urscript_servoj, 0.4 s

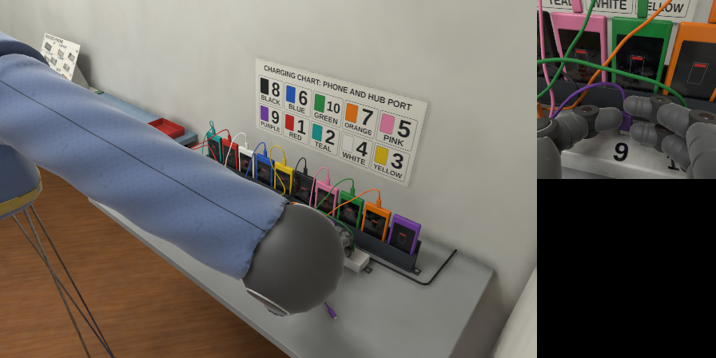R joints 55 65 -115 97 45 -14 163, 780 -453 912, 93 24 -27, 25 -97 0, 4, tips 0 -16 160, 15 6 162, -15 15 160. Torso joints 913. Base. Camera 35 -951 1661, 58 61 -54, 73 -69 1
servoj([0.9549, 1.1398, -2.0135, 1.6916, 0.7902, -0.2519, 2.8374])
rq_move(249)
set_thumb([0.000, -0.016, 0.160])
set_index([0.015, 0.006, 0.162])
set_middle([-0.015, 0.015, 0.160])
set_torso([0.913])
set_base([0.000, 0.000, 0.0000])

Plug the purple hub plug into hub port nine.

servoj([0.9443, 1.1357, -2.0108, 1.6760, 0.7807, -0.2365, 2.8788])
rq_move(255)
set_thumb([0.000, 0.008, 0.143])
set_index([0.015, -0.014, 0.148])
set_middle([-0.015, -0.005, 0.149])
set_torso([0.912])
set_base([0.000, 0.000, -0.0003])
